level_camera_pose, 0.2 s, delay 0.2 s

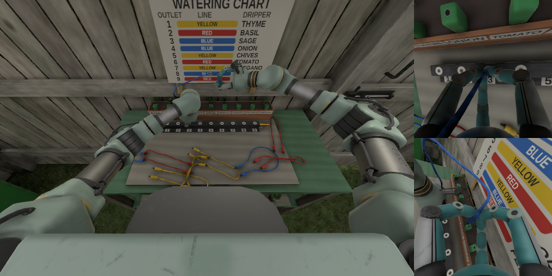R 51 346 586, -80 33 50, 53 -1 85, 7, tips 0 -24 131, 5 -1 132, -5 -1 131. L -111 568 543, -19 90 39, 91 0 43, 4, tips 0 19 144, 5 -3 147, -5 -3 147. Base. Head 0 53. Camera 636, 0 80 60, 100 0 0
R513587397420533550553499585007t500500500i500500500m500500500 L472642386481590539591500543004t500500500i500500500m500500500 B500500500 E500500

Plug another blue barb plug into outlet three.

R513586396420533551553499585021t500514492i475490474m524490475 L472641386482590539590500543022t500523497i503499499m499500499
